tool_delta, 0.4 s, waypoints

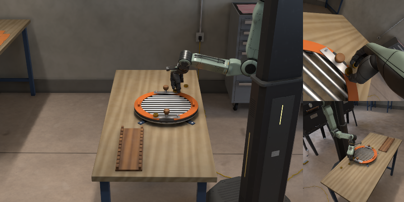R 140 1073 2281, 1 100 -1, -19 1 98, 34, tips 12 24 149, 30 78 149, 8 78 149, -13 49 80. Base. Camera 1140, 0 45 89, 100 0 0

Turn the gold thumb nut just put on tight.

R523473500498501500491t512513499i501503501m500502501r500500500 B500500500
